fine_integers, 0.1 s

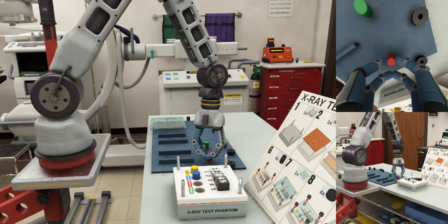R 710 28 42, -6 -10 -99, 86 -50 0, 14, tips 18 -16 147, 18 14 147, -18 6 143, -18 -5 143. Base. Camera 540 -774 405, 5 96 -26, 100 -6 -3
70986,2802,4215,26675,15352,-1578,1446,1796,-1601,14664,1842,1445,14663,-1842,635,14343,-1842,-531,14345,0,0,0

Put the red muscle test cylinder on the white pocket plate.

69952,-294,6713,26770,15244,-1314,0,1800,-405,14190,1842,-385,13890,-1842,-201,13942,-1842,283,13942,5,-22,0
